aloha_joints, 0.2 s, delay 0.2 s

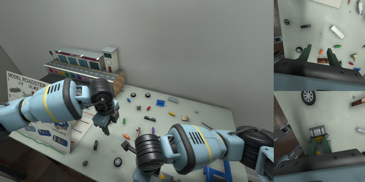R joints 79 20 -89 121 58 -96 30, 305 -30 29, 1 1 -100, 93 -37 1, 20. L joints 93 31 -81 104 -106 92 -41, 463 115 98, 1 0 -100, 93 -37 1, 53. Torso joints 452. Base. Head 0 42. Camera 169 0 574, 74 0 -67, 0 -100 0
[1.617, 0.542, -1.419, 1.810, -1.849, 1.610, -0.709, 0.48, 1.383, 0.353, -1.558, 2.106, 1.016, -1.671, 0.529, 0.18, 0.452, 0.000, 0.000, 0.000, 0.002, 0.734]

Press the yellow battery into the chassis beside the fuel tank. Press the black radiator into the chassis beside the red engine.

[1.552, 0.687, -1.410, 1.952, -1.888, 1.593, -0.484, 0.48, 1.382, 0.354, -1.554, 2.106, 1.021, -1.672, 0.532, 0.28, 0.452, 0.000, 0.000, 0.000, 0.001, 0.734]
